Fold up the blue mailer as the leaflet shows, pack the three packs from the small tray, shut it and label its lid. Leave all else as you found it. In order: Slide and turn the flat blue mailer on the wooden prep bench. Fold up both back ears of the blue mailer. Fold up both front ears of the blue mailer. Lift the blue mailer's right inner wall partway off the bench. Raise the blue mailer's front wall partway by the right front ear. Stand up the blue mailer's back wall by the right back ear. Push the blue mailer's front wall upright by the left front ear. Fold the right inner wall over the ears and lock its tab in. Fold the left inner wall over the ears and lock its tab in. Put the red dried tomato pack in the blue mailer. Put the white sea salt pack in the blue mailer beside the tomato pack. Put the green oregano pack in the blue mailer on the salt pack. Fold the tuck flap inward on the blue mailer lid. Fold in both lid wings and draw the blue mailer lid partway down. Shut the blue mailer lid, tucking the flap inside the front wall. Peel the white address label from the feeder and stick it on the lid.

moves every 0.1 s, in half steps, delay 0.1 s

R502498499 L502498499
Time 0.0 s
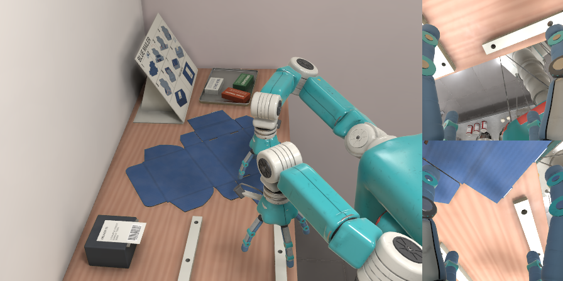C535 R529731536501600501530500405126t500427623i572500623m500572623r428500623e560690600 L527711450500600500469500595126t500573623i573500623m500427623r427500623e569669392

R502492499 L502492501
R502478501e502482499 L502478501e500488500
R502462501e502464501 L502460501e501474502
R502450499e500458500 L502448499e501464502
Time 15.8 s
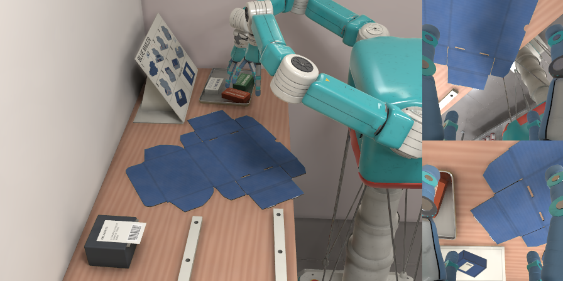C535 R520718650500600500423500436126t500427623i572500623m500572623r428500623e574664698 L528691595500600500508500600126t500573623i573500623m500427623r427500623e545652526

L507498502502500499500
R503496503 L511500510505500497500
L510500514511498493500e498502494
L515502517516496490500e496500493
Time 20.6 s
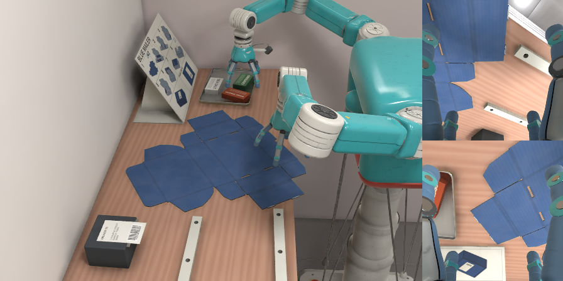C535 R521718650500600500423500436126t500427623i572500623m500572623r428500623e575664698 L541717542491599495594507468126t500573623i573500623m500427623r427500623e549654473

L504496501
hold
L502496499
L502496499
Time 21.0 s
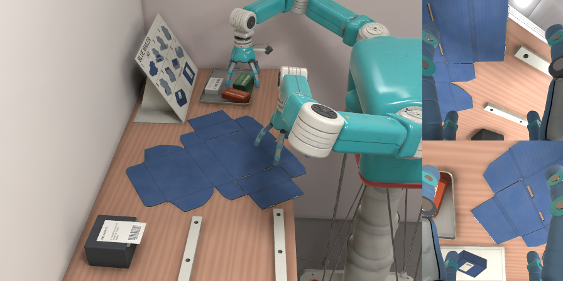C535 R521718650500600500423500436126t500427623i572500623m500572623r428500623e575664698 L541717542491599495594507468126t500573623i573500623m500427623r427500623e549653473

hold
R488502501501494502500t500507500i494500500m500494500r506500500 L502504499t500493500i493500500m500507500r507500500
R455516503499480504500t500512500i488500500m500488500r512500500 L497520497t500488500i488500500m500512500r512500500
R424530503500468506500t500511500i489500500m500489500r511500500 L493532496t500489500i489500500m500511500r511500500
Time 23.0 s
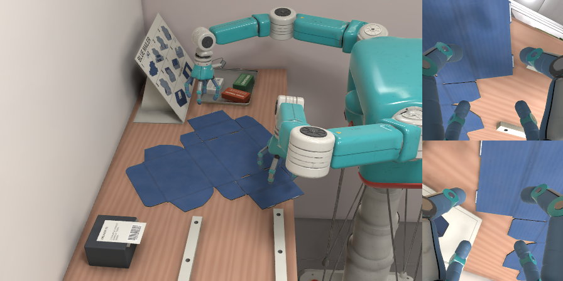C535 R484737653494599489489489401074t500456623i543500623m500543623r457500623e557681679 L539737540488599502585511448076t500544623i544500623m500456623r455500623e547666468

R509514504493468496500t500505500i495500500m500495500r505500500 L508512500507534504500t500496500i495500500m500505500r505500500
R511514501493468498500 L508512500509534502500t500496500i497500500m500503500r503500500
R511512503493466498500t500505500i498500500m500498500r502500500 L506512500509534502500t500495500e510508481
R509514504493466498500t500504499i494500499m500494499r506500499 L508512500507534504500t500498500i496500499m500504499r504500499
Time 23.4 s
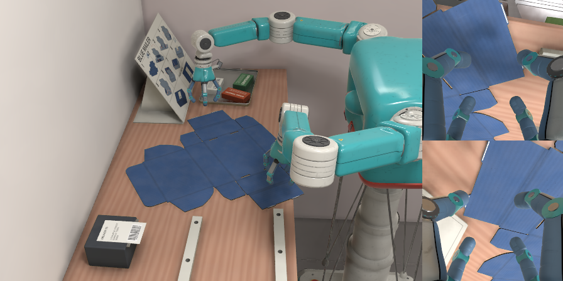C535 R486741653500599483514483402063t500460623i537500623m500537623r463500623e556684678 L540740541488599511568517429065t500540623i538500624m500462624r462500624e549669464

R509514504493468498500t500502500i499500500m500499500r501500500 L508514500507532504500t500493499i489500498m500511498r511500498
R511514503495468495500t500501500i501500500m500501500r499500500 L508514500507532502500t500498500i500500499m500500499r500500499
R509522504495472497500 L506520498507530502500i503500500m500497500r497500500
R504544501496482499500 L504542499505520503500i505500501m500495501r495500501
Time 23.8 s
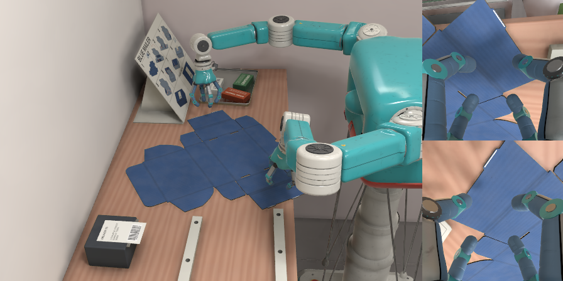C535 R488744654508598479536478409059t500463623i536500623m500536623r464500623e555688676 L542744541489597519548522415055t500536623i533500622m500467622r467500622e550672460

R502556501498492499500 L502556501502510501500
R502548499500496500500 L502550501
R502530499 L502530499
R502510499
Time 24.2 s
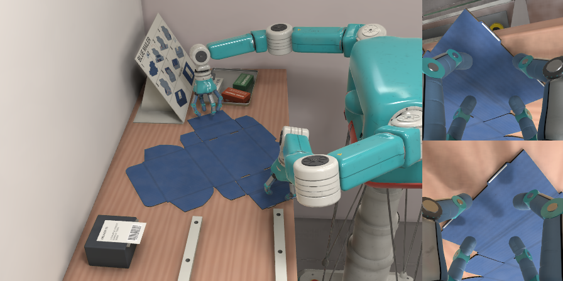C535 R488755654510597478542476412060t500463623i537500623m500537623r463500623e555694673 L542754541490597522542524412060t500536623i537500623m500463623r463500623e549679461

L502500499
hold
hold
hold
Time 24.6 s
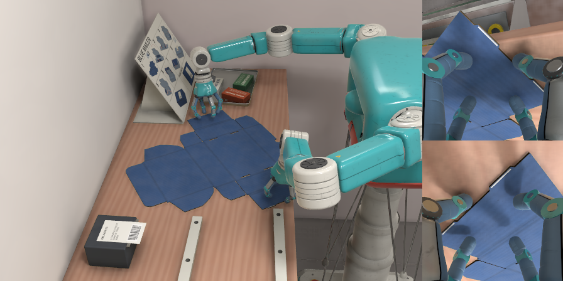C535 R488756654510597478542476412060t500463623i537500623m500537623r463500623e555694673 L542755541490597522542524413060t500536623i537500623m500463623r463500623e549680461

hold
R504496499
R504494499
hold
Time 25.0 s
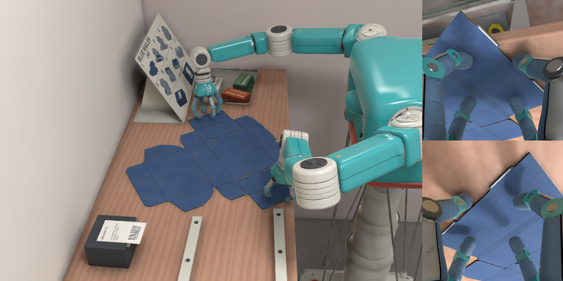C535 R489756654510597479542476412060t500463623i537500623m500537623r463500623e555694674 L542755541490597522542524413060t500536623i537500623m500463623r463500623e549680461

hold
L502498499
hold
R502500499 L502500499
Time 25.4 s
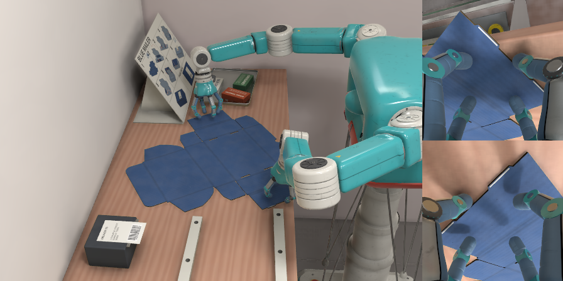C535 R489756654510597478542476412060t500463623i537500623m500537623r463500623e555694674 L542755541490597522542524413060t500536623i537500623m500463623r463500623e549680461

R502502499 L502502499
L502502499
R502500499
hold
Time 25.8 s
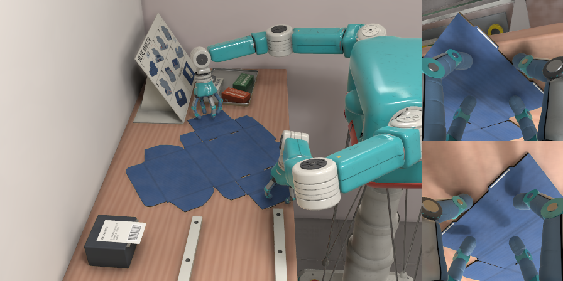C535 R489756654509597479542477412059t500464623i537500623m500537623r463500623e555694673 L542756541490597522542524413060t500536623i537500623m500463623r463500623e549680461

hold
R506498492 L498498509
R510498483499500498500 L494498518t500501500
R511498481t500499500 L491498521
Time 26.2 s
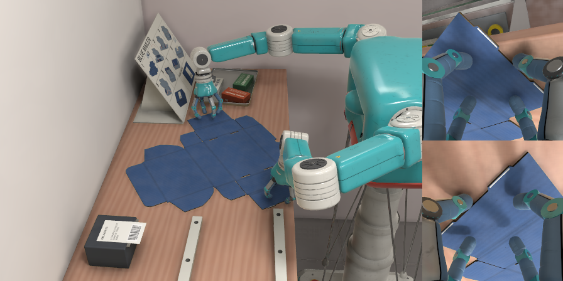C535 R489756654509597479542477412059t500464623i537500623m500537623r463500623e555694674 L542756541490597522542524413060t500536623i537500623m500463623r463500623e549680461

R511498481 L490498519
R507498486t500501500 L495500514t500498500
R504502493498498499500t500503500 Lt500496500
R503502495t500505500 Lt500494500
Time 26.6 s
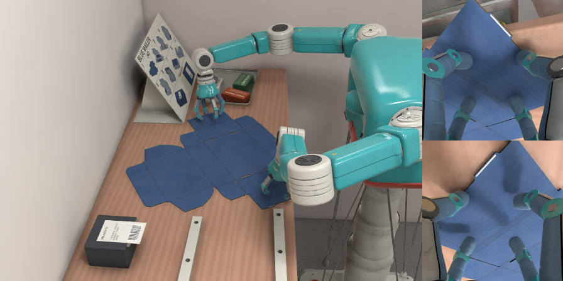C535 R491756651510597479542477412064t500459623i537500623m500537623r463500623e556694675 L540756545490597521542523412065t500542623i537500623m500463623r463500623e547680465

Rt500506500 Lt500493500
R505502497498502499500t500507499 L495502503502502501500t500492500
R518502506498510499500t500508499e514494529 L480502503502508501500t500491500
R533502516498516499500t500509499 L461502502503516503500t500490499
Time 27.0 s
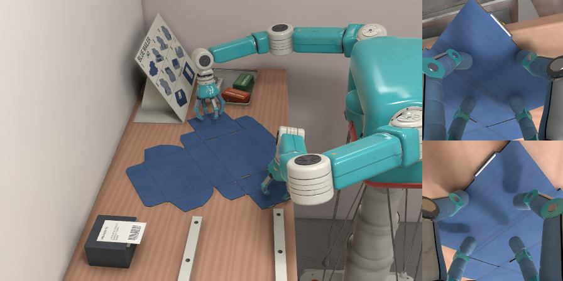C535 R491756651509597479541477412064t500459623i537500623m500537623r463500623e557693678 L540756545491598520541522412065t500542624i537500623m500463623r463500623e546680465

R541502516498520499500t500510499 L451502500505522503500t500489499
R544502511497522497500t500511499 L450502497505524503500t500488499
R547502506495524497500t500512498 L451502494505522503500t500487498
R548502502496524499500t500513498 L451502494505522503500t500486498
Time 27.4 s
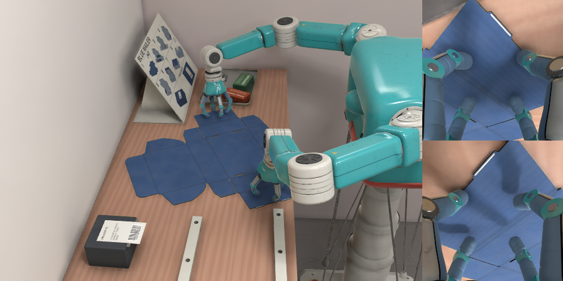C535 R498756655506597479529478407065t500458624i537500623m500537623r463500623e562692688 L532756543494598521530522407065t500541624i537500623m500463623r463500623e547680464

R549502498496522499500t500515498 L451500496505524503500t500486498
R549502491495522497500t500515498 L451500496505524503500t500485498
R548502487495522497500t500516497 L453500496505524503500
R549502483495520497500t500517497 L455500495504524501500t500484497e495502505
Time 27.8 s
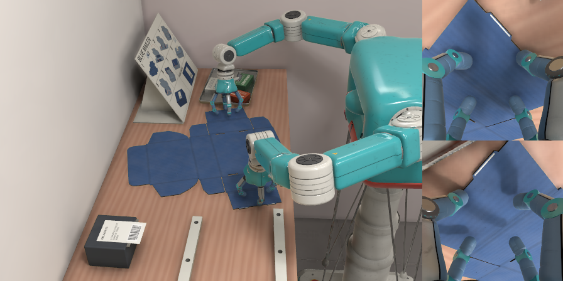C535 R509756657502598478510478403065t500458624i537500623m500537623r463500623e573690700 L521756540498598522512522403064t500540624i537500623m500463623r463500623e547680464

R547502475495520497500t500518497 L456500491504524501500t500484497e495502505
R541502469496518499500t500519496 L460500488505522503500t500484497e498506501
R538502461496516499500t500520496 L464500482505518503500t500483496
R530502457494514500500e505494505 L468500481504516501500
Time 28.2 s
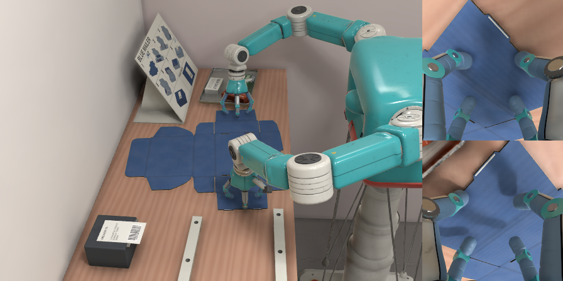C535 R517756655499598478498478402064t500459624i537500623m500537623r463500623e577688704 L514756537501598522499522402062t500539624i537500623m500463623r463500623e546680465

R518500466t500520495 L483500490504510501500
R509500477t500521495 L495498503t500484496
hold
R502500485496500499500t500521495 L503498512t500484496
